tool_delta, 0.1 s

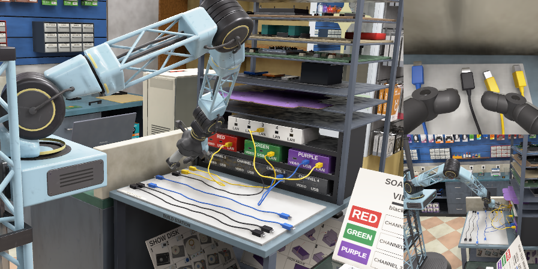R -61 517 1736, -34 76 56, 73 -16 66, 23, tips 0 -24 158, 30 123 159, 0 22 161, -30 125 157. Base. Camera 579, 1 23 97, 100 -3 0

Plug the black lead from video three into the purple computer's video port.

R499499513499501501501t500500500i500503497m500500500r500499501
